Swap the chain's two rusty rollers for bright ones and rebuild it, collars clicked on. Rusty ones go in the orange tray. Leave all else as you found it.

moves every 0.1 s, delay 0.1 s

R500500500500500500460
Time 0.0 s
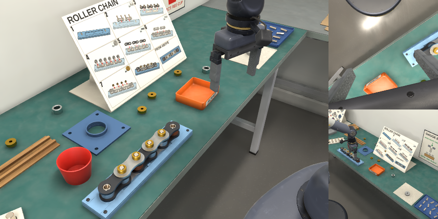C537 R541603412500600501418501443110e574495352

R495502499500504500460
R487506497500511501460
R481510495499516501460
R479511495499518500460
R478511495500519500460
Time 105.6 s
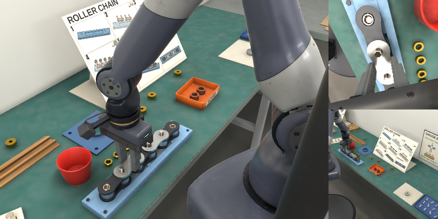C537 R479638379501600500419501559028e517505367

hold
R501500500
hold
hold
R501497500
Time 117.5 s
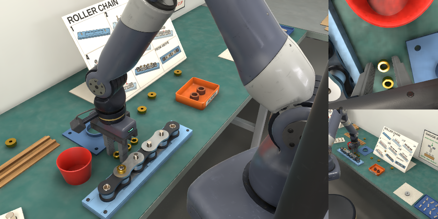C537 R469650397500600500419500559034e504516380

hold
hold
hold
hold
R500495500
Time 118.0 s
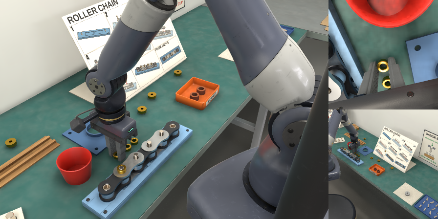C537 R469650397501600500419500559020e504516380

R501488500
R504477498
R508467493
R519465482
R529470473
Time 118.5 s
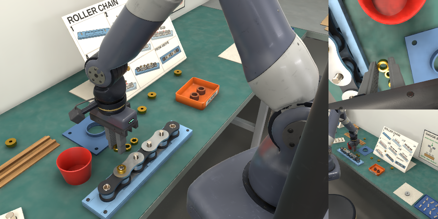C537 R471638394500600500419500559019e515507374

R529482474
R523492479
R513498488
hold
R501500500
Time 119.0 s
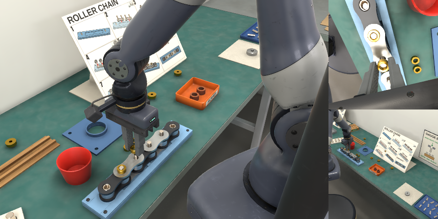C537 R482632383500600500419500559019e524502368

hold
R501500500
R501503501
R501507501
R501508501
R501508501
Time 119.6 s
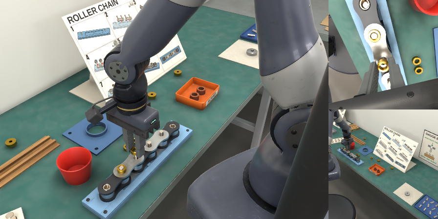C537 R482634384501600500419500559019e522503369

R501508500
R501508500
R501505500
hold
R501500501
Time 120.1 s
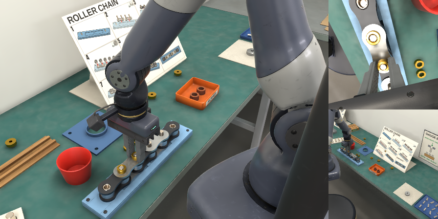C537 R482637384500600500419500559020e520504369

R501498501
R501497501
hold
hold
R501497500500500500514
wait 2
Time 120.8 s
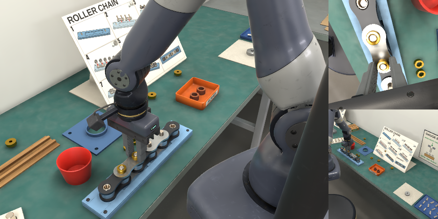C537 R482636384500600500419500559033e520504369

hold
hold
R501495500
R500489502
R497484510
R494484520
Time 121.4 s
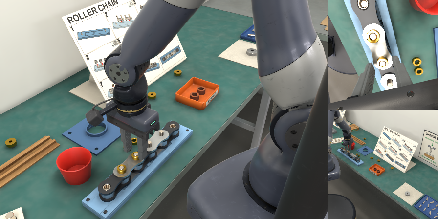C537 R481632386500600500419500559034e523502369

R489498532
R485514541
R487521537
R492519526
R496511513
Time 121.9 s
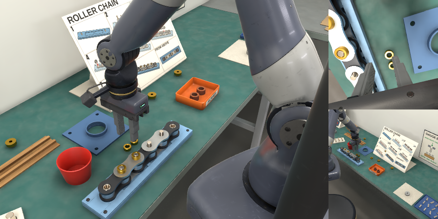C537 R475638403501600500419501559034e516509380

hold
hold
hold
hold
hold
R501511499
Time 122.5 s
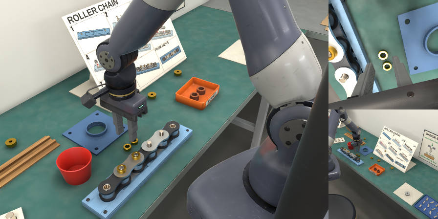C537 R475639404501600500419500559034e515509380

R500523499
R500524499
R501519500
R501511500
R501505500
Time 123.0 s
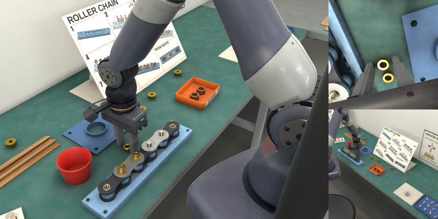C537 R475649404501600500419501559034e508515384

hold
hold
R501500500500500500476
hold
hold
hold
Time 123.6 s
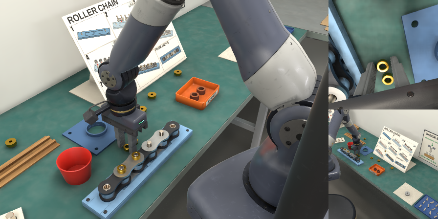C537 R475650404501600500419500559020e507516384

hold
hold
R502498500
R502494500
R501488500
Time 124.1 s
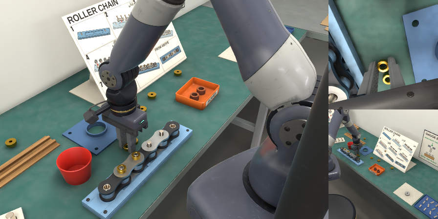C537 R475649404501600500419501559019e508515384

R501476499
R505465496
R518462488
R531468481
R534483480
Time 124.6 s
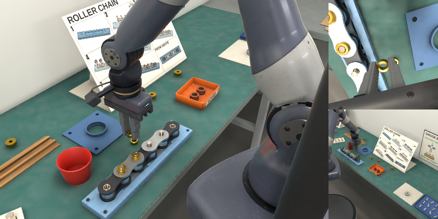C537 R482632399500600501419500559019e523504375

R529496482
R516501490
R506500497
hold
hold
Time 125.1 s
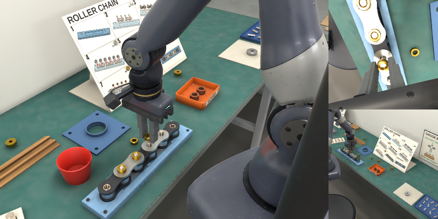C537 R490632394501600500419500559019e528501372

R501504500
R501508500
R501509500
R501508500
R501508500
R501508500
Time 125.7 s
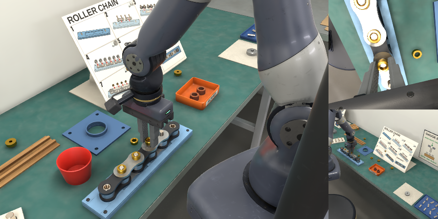C537 R490636394501600500419501559019e524503374

R501505500
hold
R501500500
R501497500
hold
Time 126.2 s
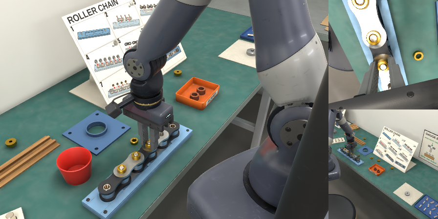C537 R490637394500600500419500559020e523503375

hold
R500497501500500500514
hold
R501498500
hold
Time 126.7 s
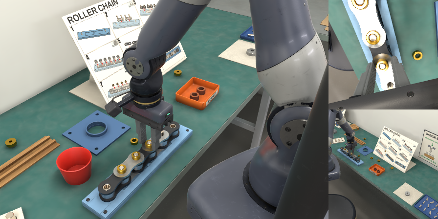C537 R490636394501600500419500559033e524503375

R501499500
R501495500
R501488500
R500478501
R498473504
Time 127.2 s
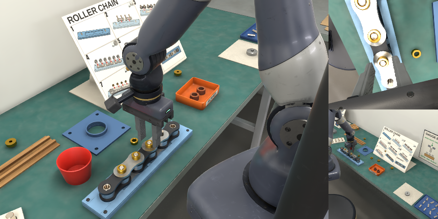C537 R490631394501600500419500559034e528501372

R491481515
R483495526
R480513531
R481526530
R487528520
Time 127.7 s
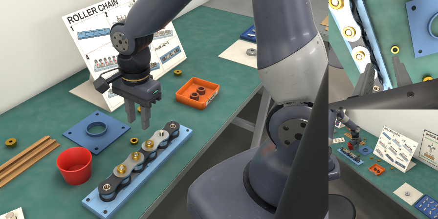C537 R481632407501600500419501559034e522505379

R493523511500499501500
R498513504
hold
hold
hold
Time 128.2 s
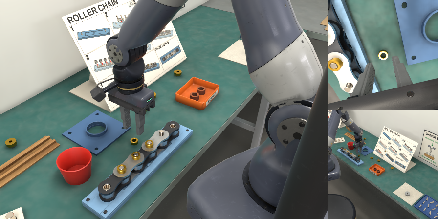C537 R479639410500600500419500558034e517509384

hold
hold
R501511500
R500522500
R500524499
R500519499
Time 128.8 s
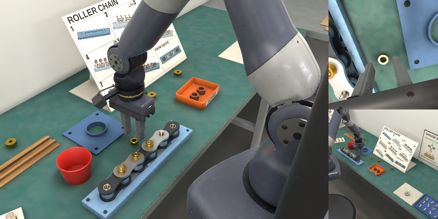C537 R479646410500600500419501558034e512513387

R501512500
R501505500
R501501500
hold
hold
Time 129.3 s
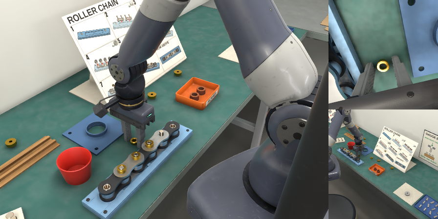C537 R479650410500600500419500558034e510516388

R501499500500501500476
hold
hold
hold
R501499500
R501495500
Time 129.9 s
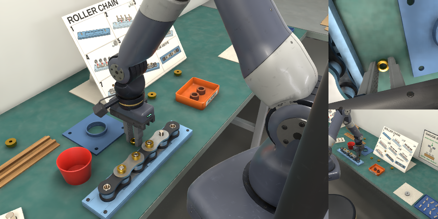C537 R479650410500600500419500559020e510515388

R502488500
R505476499
R510467497
R524465492
R538471488
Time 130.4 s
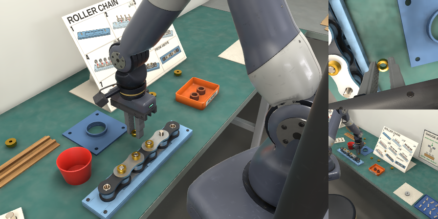C537 R482638409500600500419500559020e521506382

R539482488
R531492491
R517498495
R506500498
hold
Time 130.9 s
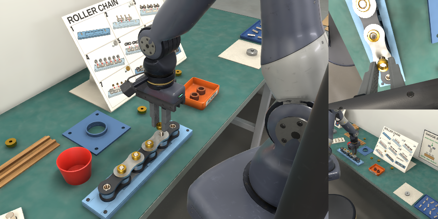C537 R497631404500600500419500559020e531501377

hold
R500503501
R501507501
R501508501
R501508500
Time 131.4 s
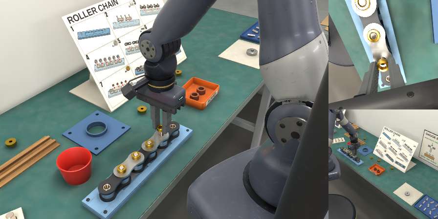C537 R497634404500600500419501559020e529502378

R501508500
R500508501
R500506501
hold
R500499501
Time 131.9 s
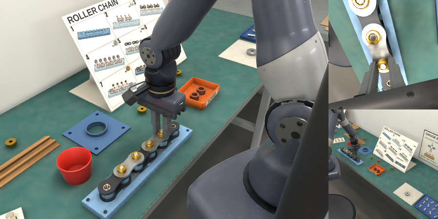C537 R497637404500600500419501559020e527503380

R500497501
hold
hold
R501497500500500500514
hold
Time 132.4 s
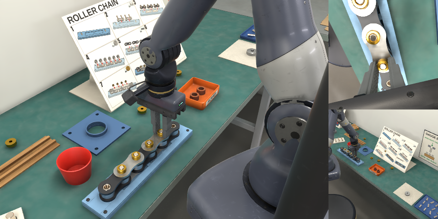C537 R497637404501600500419501559025e527503380

hold
hold
R501499500
R500495500
R501489500
R502478498
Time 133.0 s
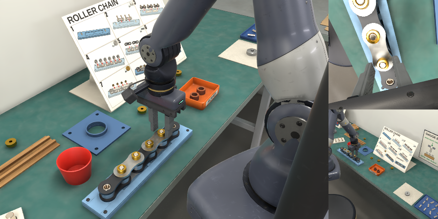C537 R497635404501600500419501559034e530502378

R504466497500499500536
R513459491
R522458484
R524467482
R521478484
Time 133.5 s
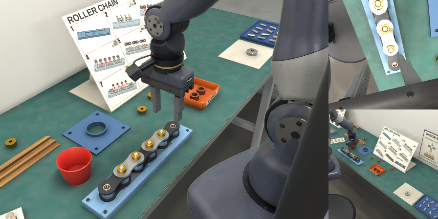C537 R504615399500600500419500558059e551494362

R513489490
hold
hold
hold
hold
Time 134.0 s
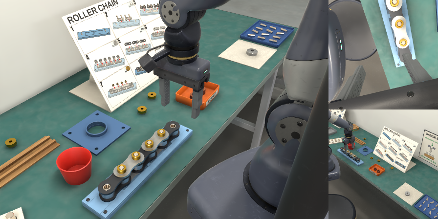C537 R508611395501600500419501558070e555494358

hold
hold
hold
hold
hold
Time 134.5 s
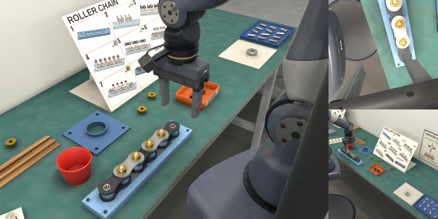C537 R508611395501600500419501558070e555494358

hold
hold
hold
hold
hold
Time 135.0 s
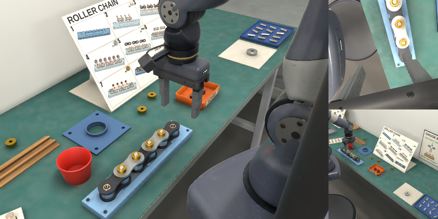C537 R508611395501600500419501558070e555494358

done
